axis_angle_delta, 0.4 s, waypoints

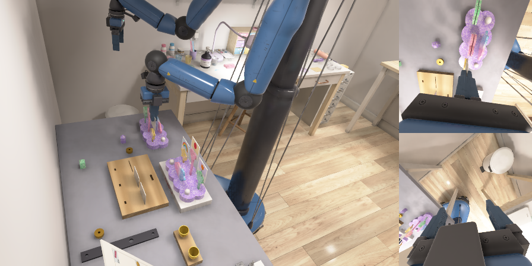R 539 -375 249, 0 0 -100, -14 -99 0, 94. L 395 62 141, 0 0 -100, -98 -19 0, 0. Base. Camera 464 910 742, -23 -76 -61, -97 18 14

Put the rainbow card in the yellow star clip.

right position: 0.0 0.0 0.0
left position: 0.0 0.0 -0.9; rotation: -0.36 -0.93 -0.01 0.1; gripper: 0.0
base: 0.0 0.0 0.0
